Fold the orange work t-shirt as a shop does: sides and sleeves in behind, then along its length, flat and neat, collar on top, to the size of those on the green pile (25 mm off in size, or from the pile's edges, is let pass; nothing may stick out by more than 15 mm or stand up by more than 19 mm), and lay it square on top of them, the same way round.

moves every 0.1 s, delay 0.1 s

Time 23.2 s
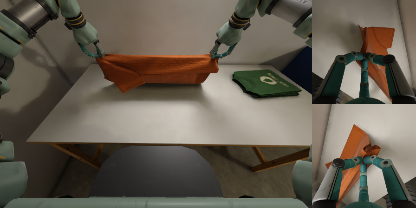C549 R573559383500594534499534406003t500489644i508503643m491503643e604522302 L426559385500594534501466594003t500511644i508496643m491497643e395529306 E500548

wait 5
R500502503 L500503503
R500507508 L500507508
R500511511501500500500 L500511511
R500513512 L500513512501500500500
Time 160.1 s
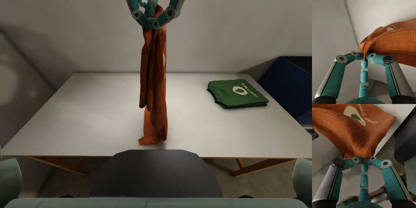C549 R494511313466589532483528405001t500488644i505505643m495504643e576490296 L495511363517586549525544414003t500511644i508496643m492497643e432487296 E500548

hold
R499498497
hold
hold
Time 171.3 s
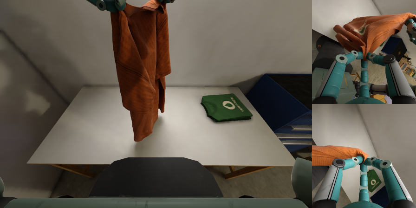C549 R504506362471583548578491562001t500488644i503504642m493503643e571490298 L481505317534588534527456586003t500511644i509498643m493497643e402489285 E500548

R483498505507485491500 L517498493492483492500
R482499503507485491500 L517499494492483492500
R483499502507485491500 L518499495492483492500
R483499501506486491500 L517499497492483492500
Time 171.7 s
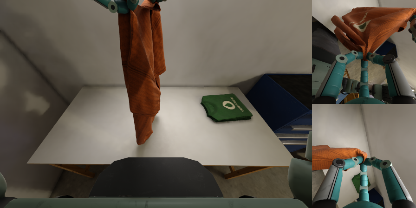C549 R498505364472582549564478574001t500488644i503504642m493503643e565490299 L487505315536587533505463593003t500511644i509498643m493497643e406489286 E500548

R484498500506487491500 L516499497492485493500
R489498499504491494500 L512498498494489495500e510502509
hold
R499499498501498499500
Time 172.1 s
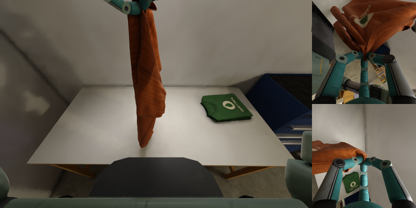C549 R492505365473582550550467580001t500488645i503504642m493503643e560489299 L492505315537587531486472595003t500511644i509498643m493497643e410488288 E500548

hold
R501499498 L501499498
hold
hold
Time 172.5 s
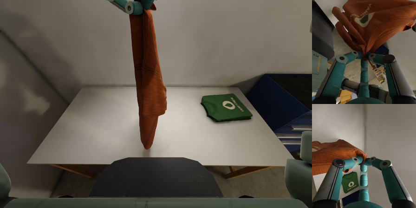C549 R492506365472582550548466581001t500488645i503504642m493503643e560489299 L492505315537587531484473595003t500511644i509498643m493497643e410489289 E500548

hold
hold
hold
hold
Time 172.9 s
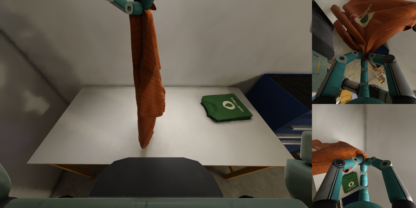C549 R492506365472582550548466581001t500488645i503504642m493503643e560489299 L492505315537587531484473595003t500511644i509498643m493497643e410489289 E500548

hold
hold
hold
hold
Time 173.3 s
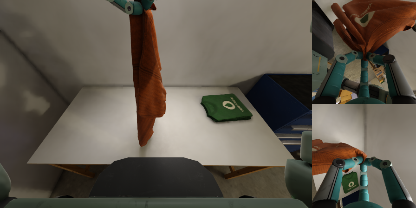C549 R492506365472582550548466581001t500488645i503504642m493503643e560489299 L492505315537587531484473595003t500511644i509498643m493497643e410489289 E500548

hold
hold
hold
hold
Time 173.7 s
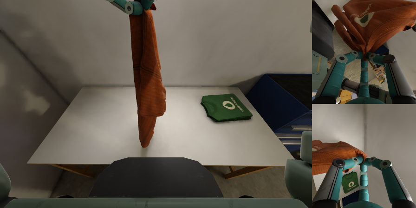C549 R492506365472582550548466581001t500488645i503504642m493503643e560489299 L492505315537587531484473595003t500511644i509498643m493497643e410489289 E500548

hold
hold
hold
hold
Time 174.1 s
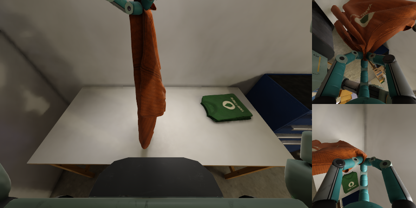C549 R492506365472582550548466581001t500488645i503504642m493503643e560489299 L492505315537587531484473595003t500511644i509498643m493497643e410489289 E500548

hold
hold
hold
hold
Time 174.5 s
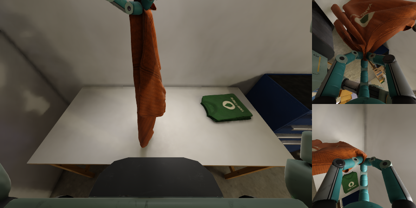C549 R492506365472582550548466581001t500488645i503504642m493503643e560489299 L492505315537587531484473595003t500511644i509498643m493497643e410489289 E500548

hold
hold
hold
hold
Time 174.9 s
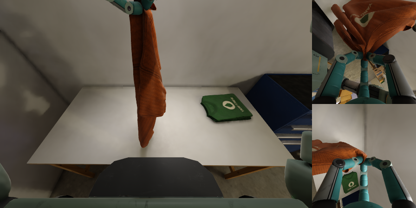C549 R492506365472582550548466581001t500488645i503504642m493503643e560489299 L492505315537587531484473595003t500511644i509498643m493497643e410489289 E500548

hold
hold
hold
hold
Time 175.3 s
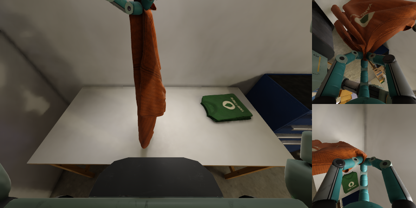C549 R492506365472582550548466581001t500488645i503504642m493503643e560489299 L492505315537587531484473595003t500511644i509498643m493497643e410489289 E500548

hold
R505503498 L505503498
R510507498499500500500 L510507499500500499500
R514511498 L514511499
R517512498498500500500 L517512500499500499500
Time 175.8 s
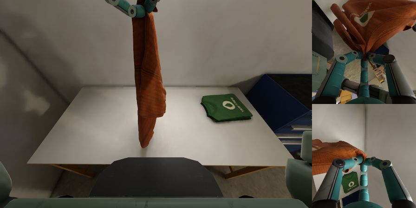C549 R493507365473582550548466581001t500488645i503504642m493503643e561490299 L494507315538587531484473595003t500511644i509498643m493497643e411489290 E500548

R518513498498500500500 L518513499499501499500
R519514497497500500500 L519514499
R519515497 L519515499499501498500
R520516497497500499500 L519516499499500498500
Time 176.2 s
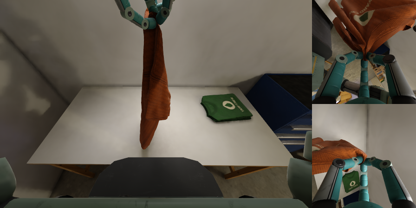C549 R499512364473583548548469582001t500488645i503504642m493503643e567492300 L499512315539587530484474595003t500511644i509498643m493497643e413491293 E500548

R520516497 L520517499498500498500
R521517497497501499500 L520518499499500498500
R522518497 L521518500499501498500
R522519498497501499500 L522519500499501498500
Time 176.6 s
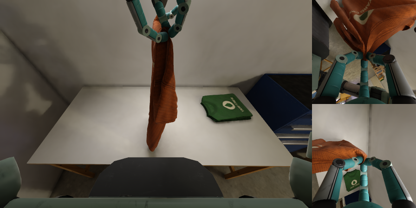C549 R506518364474585546548470583001t500488645i503504642m493503643e574495301 L506518315541587528484476596003t500511644i509498643m493497643e417494298 E500548

R523519498497500499500 L523519499498501498500
R523519498497500499500 L523520499
R523519498497500500500 L523520499498500498500
R524520498497500500500 L523520499499500498500
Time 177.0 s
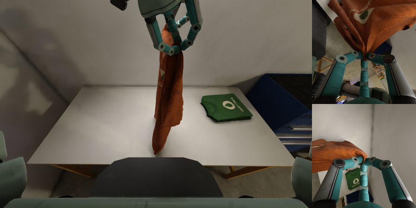C549 R513525364474587543548473583001t500488645i503504642m493503643e581498301 L513525316543586526484478596003t500511644i509498643m493497643e422497302 E500548

R524521498496500500500 L524521498499501498500
R524521498496500499500 L524521498499501498500
R524521498 L524521498498501498500
R525521499497500499500 L524521498498500497500
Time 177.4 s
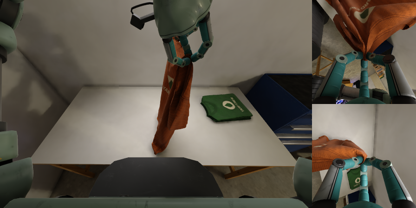C549 R521532364475588540548476584001t500488645i503504642m493503643e588503301 L521532315545586525485480597003t500511644i509498643m493497643e427500307 E500548

R525521499497501499500 L524522499
R525521499496501499500 L524522498499500497500
R524522498 L525522498499501498500
R524522498497500499500 L524522498498501498500
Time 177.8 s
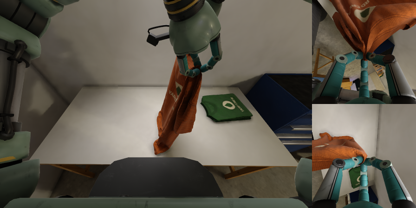C549 R529539364476590537549479585001t500488645i503504642m493503643e595507300 L530539315547585523484482597003t500511644i509498643m493497643e434505311 E500548

R524521498497500499500 L524522499498501498500
R524521499496500499500 L524522499498500497500
R524521499496500500500 L524521499
R523521499496500500500 L523521498499500497500
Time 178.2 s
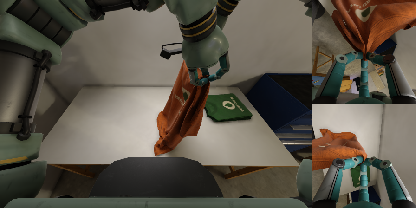C549 R538547364477591533548481586001t500488645i503504642m493503643e601512299 L538547315549585521485485598003t500511644i509498643m493497643e440510314 E500548

R523521498497500499500 L523521498499501498500
R523521498497500499500 L522521498498501498500
R523520498497500499500 L522520499498501498500
R523519499497501499500 L522520499499500497500
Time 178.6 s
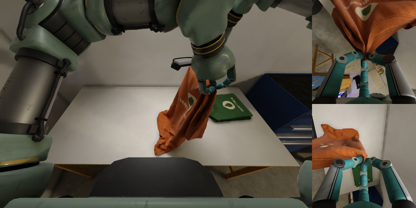C549 R546555363477593530548485586001t500488645i503504642m493503643e606516297 L546554315551584519485487598003t500511644i509498643m493497643e447515316 E500548

R522519499497500499500 L522520498499500497500
R521519499497500499500 L521519499499500498500
R520518499497500499500 L520518498499500498500
R520518498 L520517499499500498500
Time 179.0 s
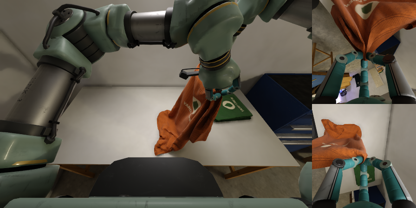C549 R553561364478594526548487587001t500488645i503504642m493503643e610520295 L554561315553583517485489598003t500511644i509498643m493497643e453521318 E500548

R519517498498500499500 L519518498499501498500
R519517498498500500500 L518517499499501498500
R518515499497500500500 L517516498
R517515499 L517515499499500498500
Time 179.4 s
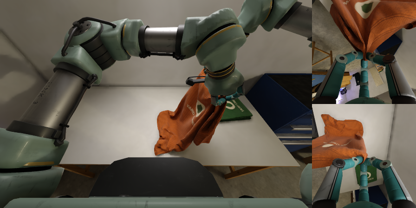C549 R560568363478595524548489587001t500488645i503504642m493503643e614524294 L560568315555582516486491599003t500511644i509498643m493497643e459526319 E500548

R516514499498501499500 L516514498499500498500
R515513498498500499500 L515514499
R514512499498500499500 L514513498499500498500
R512511498 L512511499
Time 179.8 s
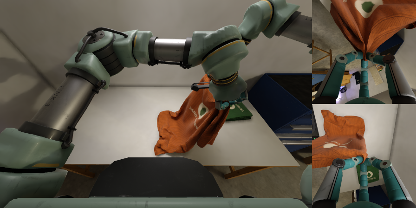C549 R566573363479595521549491587001t500488645i503504642m493503643e616527292 L566573315556581515486492599003t500511644i509498643m493497643e463530319 E500548

R508507498 L508507498
R504503498
hold
hold
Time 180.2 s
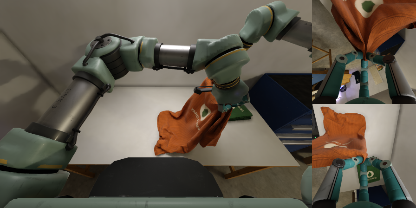C549 R569576363479596520549492587001t500488645i503504642m493503643e617528291 L569575315557581514486493599003t500511644i509498643m493497643e466533319 E500548

hold
hold
L499499499
R498498499 L498499499
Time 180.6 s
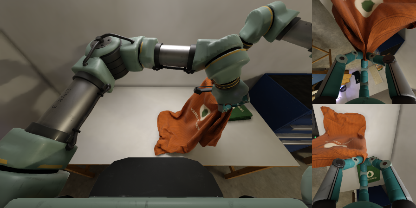C549 R569576363479596520549492587001t500488645i503504642m493503643e618529291 L569575315557581514486493599003t500511644i509498643m493497643e466533319 E500548

R497498500 L498499499
L497499499
hold
hold
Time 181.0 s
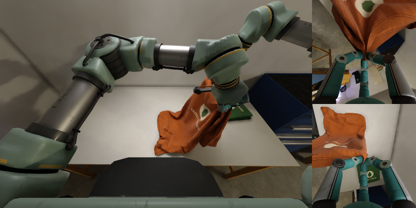C549 R569576364479596520549492587001t500488645i503504642m493503643e617528292 L569576315557581514486493599003t500511644i509498643m493497643e466533319 E500548

hold
hold
hold
hold
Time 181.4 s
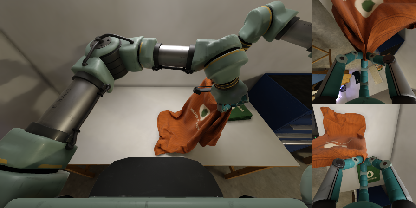C549 R568576364479596520549492587001t500488645i503504642m493503643e617528292 L569576315557581514486493599003t500511644i509498643m493497643e466533320 E500548

hold
hold
hold
hold
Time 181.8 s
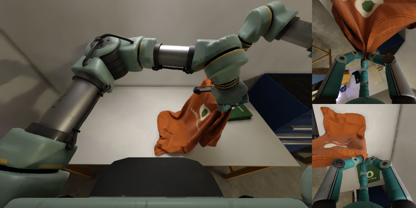C549 R569576364479596520549492587001t500488645i503504642m493503643e617528292 L569576315557581514486493599003t500511644i509498643m493497643e466533319 E500548

hold
hold
hold
hold
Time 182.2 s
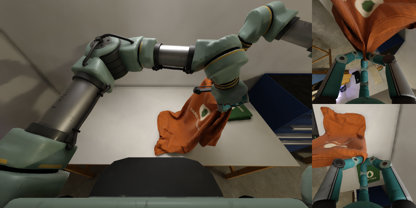C549 R569576364479596520549492587001t500488645i503504642m493503643e617528292 L569576315557581514486493599003t500511644i509498643m493497643e466533319 E500548

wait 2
R496496498 L496496499
R492494499 L492493499
R488490499 L488489499500500501500
R485488499501500500500 L485486499
R483486499 L483484499
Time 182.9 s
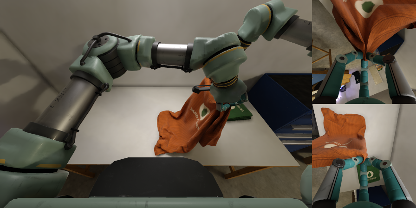C549 R567575364479596520548492587001t500488645i503504642m493503643e616528292 L567574316557581514486493599003t500511644i509498643m493497643e464532320 E500548

R481485499 L481483499500500501500
R479484499501500501500 L479481499501500501500
R477482499502500501500 L478480500
R476481499 L476478500501500502500
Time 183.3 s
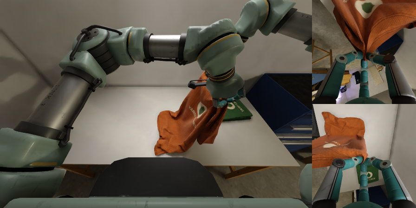C549 R561570364479595521549491587001t500488645i503504642m493503643e614525294 L562569316556582514486492599003t500511644i509498643m493497643e460529320 E500548

R474479499502500501500 L474477500
R473479500502500501500 L472475500501499502500
R471477500 L471474500
R470476500503500500500 L470473500501500502500
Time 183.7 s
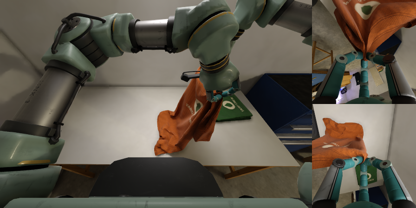C549 R554564364478595523549490587001t500488645i503504642m493503643e610522296 L554562316555582515486491599003t500511644i509498643m493497643e453524319 E500548

R469475500503499500500 L469472500
R468476500503500501500 L468472500501500502500
R467475500 L468471500501499502500
R466474500502500501500 L467470500501499502500
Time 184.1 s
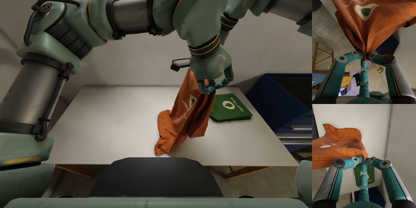C549 R544557365477594526548488587001t500488645i503504642m493503643e604517299 L544554317553583516486490598003t500511644i509498643m493497643e445518318 E500548

R466473500503499501500 L466470501501499502500
R466474499503499501500 L466469501501500502500
R465473499503500501500 L465469501501500502500
R465473499503500501500 L466469500501500502500
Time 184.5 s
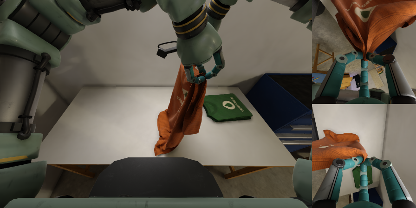C549 R534549366476593528548486586001t500488645i503504642m493503643e597513302 L534545318551584518485488598003t500511644i509498643m493497643e436512315 E500548

R465473500 L466469500501500502500
R465474500503500501500 L466469500501499502500
R466473500 L466469500501499502500
R466474500503499501500 L466469500501499502500
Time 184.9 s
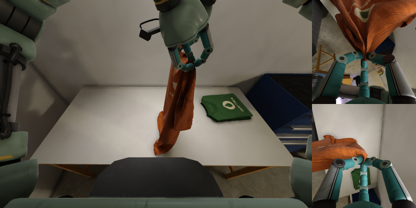C549 R523540366475592531548484586001t500488645i503504642m493503643e588507304 L523535319549585519485487598003t500511644i509498643m493497643e428506310 E500548

R467474500503499501500 L466470500501500502500
R467475500 L467471500501500502500
R469475499503500501500 L469472500501500502500
R470476499 L470472501501499502500
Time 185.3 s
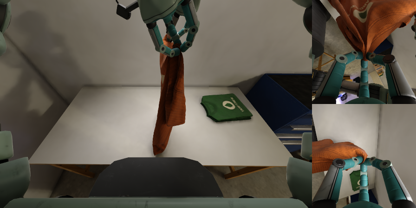C549 R512532367474591533548482586001t500488645i503504642m493503643e578502305 L512525319547586520485485598003t500511644i509498643m493497643e420502305 E500548

R471476499503500501500 L471473501501499502500
R472478500 L473474500501499502500
R474479500503500500500 L474475499
R475480500 L476477499501500502500
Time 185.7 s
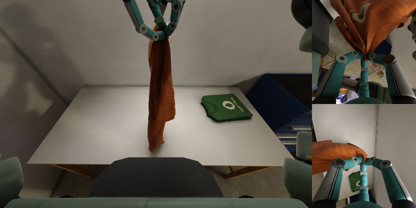C549 R502525367473590535548481586001t500488645i503504642m493503643e568498305 L502517320545587521484484597003t500511644i509498643m493497643e414498300 E500548

R477481499502500501500 L477478500
R479482499502499501500 L479480500501500502500
R481483499 L480481500
R483485499 L483483499
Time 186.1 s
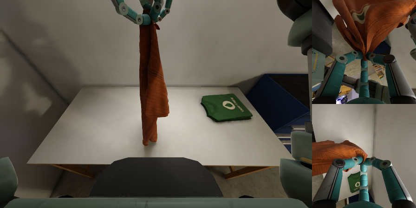C549 R494519368473589537548479585001t500488645i503504642m493503643e559495304 L495510321544587522485483597003t500511644i509498643m493497643e411495295 E500548

R485487498502500501500 L485484499501499501500
R487489498 L488487499
R490490498 L490488499
R494493499 L494492499500500501500
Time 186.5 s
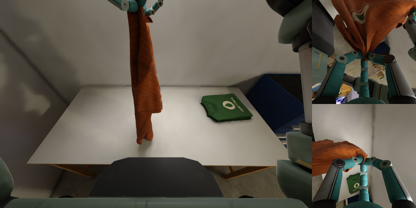C549 R488515368472588538548478585001t500488645i503504642m493503643e552493303 L489505321543587523484482597003t500511644i509498643m493497643e408492292 E500548

R498496499
hold
hold
L502499498
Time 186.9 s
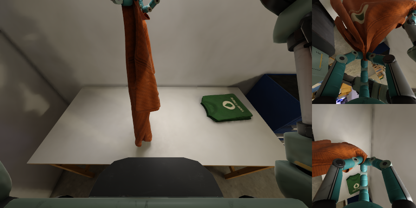C549 R487513369472588539548478585001t500488645i503504642m493503643e549493302 L487503321542588523484482597003t500511644i509498643m493497643e408492291 E500548

hold
hold
hold
R503499497 L502499497
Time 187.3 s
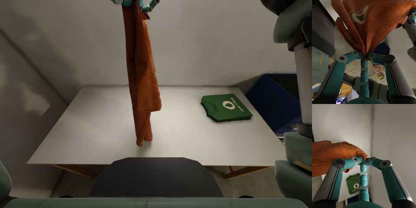C549 R487513369472588539548478585001t500488645i503504642m493503643e549493302 L487503321542588523484482597003t500511644i509498643m493497643e408491291 E500548

R504499497 L503499497
hold
hold
hold
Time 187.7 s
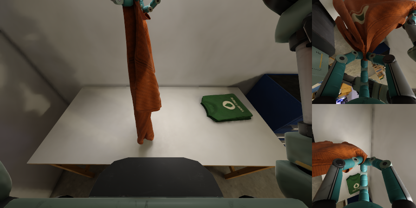C549 R487513368472588539548478585001t500488645i503504642m493503643e550493302 L487503321542588523484482597003t500511644i509498643m493497643e408491291 E500548

hold
hold
hold
L501498498
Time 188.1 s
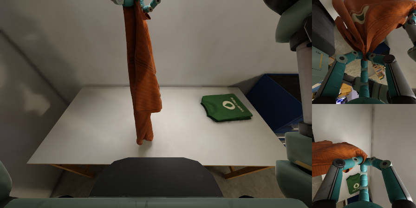C549 R487513368472588539548478585001t500488645i503504642m493503643e550493302 L487503321542588523484482597003t500511644i509498643m493497643e408491291 E500548

hold
hold
hold
hold
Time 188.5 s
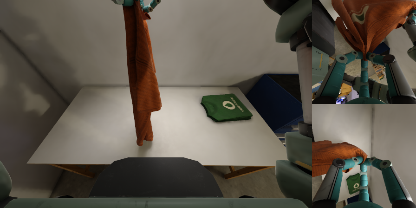C549 R487513368472588539548478585001t500488645i503504642m493503643e550493302 L487503321542588523484482597003t500511644i509498643m493497643e408491291 E500548

hold
hold
hold
hold
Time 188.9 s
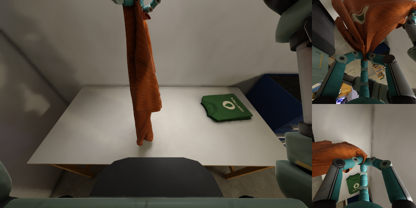C549 R487513368472588539548478585001t500488645i503504642m493503643e550493302 L487503321542588523484482597003t500511644i509498643m493497643e408491291 E500548

hold
hold
hold
hold
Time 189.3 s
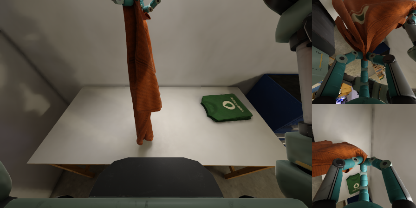C549 R487513368472588539548478585001t500488645i503504642m493503643e550493302 L487503321542588523484482597003t500511644i509498643m493497643e408491291 E500548

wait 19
R503502498 L503502498
R505506497499500499500 L505505497
R507509497 L506509497500500499500
R508510496 L508510497
R509511496499500500500 L509511497499500499500
